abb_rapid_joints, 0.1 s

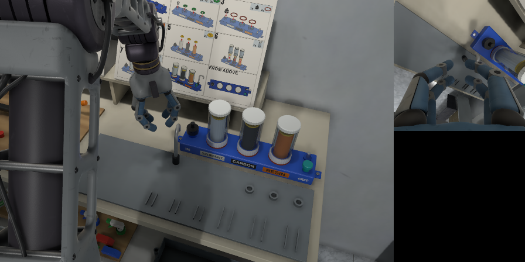R joints -14 32 97 -8 54 73, 843 110 154, -2 -13 -99, 60 -80 9, 21, tips 18 -18 147, 18 18 147, -18 19 146, -18 -18 146. Torso joints 392. Camera 287 -162 748, 66 21 -72, 32 -95 2
MoveAbsJ [-14.3,32.4,96.6,-8.4,54.4,72.9], vmax, fine, tool0;
g_MoveTo 20.5;
Set_thumb [18.4,-18.1,146.6];
Set_index [18.4,18.4,146.6];
Set_middle [-18.4,18.7,146.4];
Set_ring [-18.4,-18.4,146.4];
Set_torso [391.6];

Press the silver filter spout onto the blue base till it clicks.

MoveAbsJ [-10.0,32.0,97.0,-2.7,52.0,81.8], vmax, fine, tool0;
g_MoveTo 20.4;
Set_thumb [18.4,-18.0,146.9];
Set_index [18.4,17.8,146.9];
Set_middle [-18.4,18.1,146.6];
Set_ring [-18.4,-18.1,146.6];
